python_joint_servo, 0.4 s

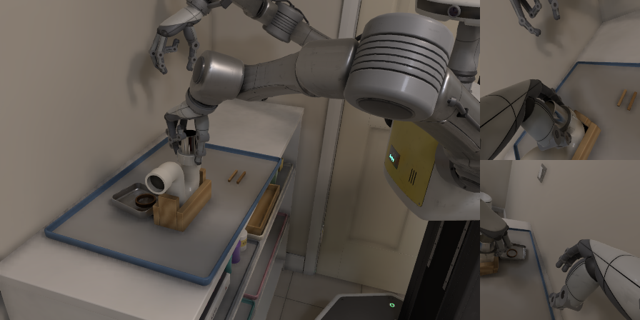R joints 99 63 -64 77 -87 78 -162, 688 -186 281, 0 0 -100, 94 35 1, 53, tips 13 16 134, 26 86 136, 6 86 136, -11 43 72. L joints 117 54 -104 110 99 -35 30, 648 24 141, 0 -1 -100, -64 77 0, 50, tips 13 -17 134, 26 -84 136, 6 -83 135, -11 -46 60. Torso joints 574. Camera 604 825 539, -8 -88 -46, -100 7 4
right.servo_j([1.735, 1.104, -1.109, 1.337, -1.518, 1.361, -2.827])
right.gripper.move(0.053)
right.move_thumb(0.013, 0.016, 0.134)
right.move_index(0.026, 0.086, 0.136)
right.move_middle(0.006, 0.086, 0.136)
right.move_ring(-0.011, 0.043, 0.072)
left.servo_j([2.050, 0.942, -1.819, 1.913, 1.727, -0.609, 0.521])
left.gripper.move(0.050)
left.move_thumb(0.013, -0.017, 0.134)
left.move_index(0.026, -0.084, 0.136)
left.move_middle(0.006, -0.083, 0.135)
left.move_ring(-0.011, -0.046, 0.060)
torso.move(0.574)

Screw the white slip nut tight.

right.servo_j([1.734, 1.103, -1.109, 1.337, -1.518, 1.361, -2.828])
right.move_index(0.025, 0.085, 0.136)
right.move_ring(-0.011, 0.043, 0.071)
left.servo_j([1.990, 0.947, -1.728, 1.864, 1.863, -0.658, 0.271])
left.gripper.move(0.035)
left.move_thumb(0.014, -0.049, 0.126)
left.move_index(0.024, -0.066, 0.133)
left.move_middle(0.006, -0.067, 0.131)
